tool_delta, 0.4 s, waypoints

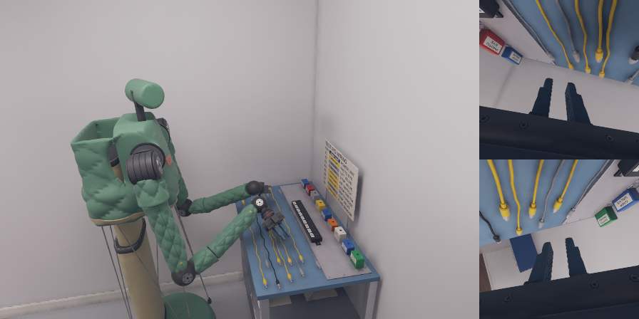R 160 1021 1242, 58 55 -60, 79 -19 58, 21. L 99 1022 1696, 39 55 74, -92 18 35, 21. Base. Camera 1135, -3 42 91, 100 7 0

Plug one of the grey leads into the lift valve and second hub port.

R507492505506503489500 L506509507495503510500 B500500500
